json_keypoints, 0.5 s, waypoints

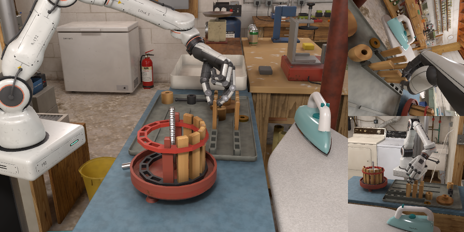R 659 282 132, 9 -51 -85, 99 17 0, 7, tips 21 50 177, 33 79 178, 9 79 179, -14 57 89, -30 56 81. Base. Camera 941 -816 538, -34 86 -38, 93 36 -2
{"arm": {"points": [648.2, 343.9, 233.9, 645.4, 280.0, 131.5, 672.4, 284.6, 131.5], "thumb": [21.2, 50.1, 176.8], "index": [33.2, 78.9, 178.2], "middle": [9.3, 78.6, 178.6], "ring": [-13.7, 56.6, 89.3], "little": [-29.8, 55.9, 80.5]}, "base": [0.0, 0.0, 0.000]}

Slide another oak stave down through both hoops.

{"arm": {"points": [647.7, 344.2, 253.8, 648.6, 281.0, 151.3, 668.3, 284.3, 151.4], "thumb": [22.0, 62.8, 173.2], "index": [32.1, 74.0, 176.5], "middle": [8.8, 72.0, 175.2], "ring": [-13.6, 57.6, 82.5], "little": [-29.6, 57.5, 74.9]}, "base": [0.2, 0.1, 0.000]}
